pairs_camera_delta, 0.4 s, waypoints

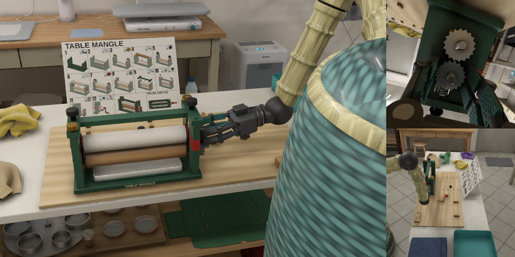R 36 7 1159, -95 27 -14, 26 49 -84, 51. Base. Camera 706, 2 -87 -49

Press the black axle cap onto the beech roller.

position x=+5 y=-3 z=+3 rotation rx=+0.0 ry=-0.1 rz=+0.1 grip=+6 | base forward=+0 left=+0 turn_left=+0.0
